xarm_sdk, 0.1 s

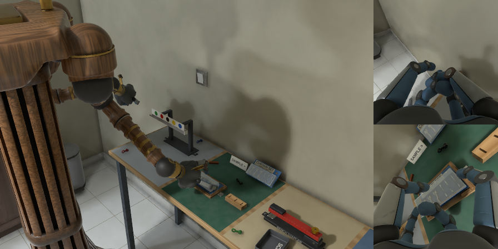R 552 -127 48, 76 18 -63, -62 -11 -78, 0, tips 0 -35 174, 80 -1 179, 0 -26 113, -81 -1 179. L 520 607 175, 57 48 -67, 69 17 70, 0, tips 0 -21 146, 15 0 179, 0 24 105, -15 0 179. Base. Camera -164 -1242 1059, 43 76 -48, 86 -50 -2
right.set_servo_cartesian([551.8, -127.3, 47.7, -128.9, 1.6, -78.2])
right.set_gripper_position(0)
right.move_thumb(0.0, -35.3, 173.7)
right.move_index(80.2, -0.8, 179.3)
right.move_middle(0.0, -25.8, 113.1)
right.move_ring(-80.5, -0.7, 179.2)
left.set_servo_cartesian([519.7, 607.5, 175.2, 133.5, -13.5, 117.3])
left.set_gripper_position(0)
left.move_thumb(0.0, -20.7, 146.4)
left.move_index(14.6, 0.3, 178.8)
left.move_middle(0.0, 24.2, 105.3)
left.move_ring(-14.8, -0.1, 179.1)
base.move(0.0, 0.0, 0.0)

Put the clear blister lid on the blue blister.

right.set_servo_cartesian([553.0, -126.0, 46.2, -130.0, 1.5, -78.5])
right.set_gripper_position(2)
right.move_thumb(0.0, -34.9, 173.4)
right.move_index(74.6, -0.8, 179.6)
right.move_middle(0.0, -25.8, 113.0)
right.move_ring(-75.3, -0.6, 179.5)
left.set_servo_cartesian([519.7, 607.4, 175.3, 133.5, -13.5, 117.3])
left.set_gripper_position(3)
left.move_thumb(0.0, -25.8, 139.6)
left.move_index(14.5, 0.4, 178.8)
left.move_middle(0.0, 25.4, 111.0)
left.move_ring(-14.7, -0.1, 178.6)
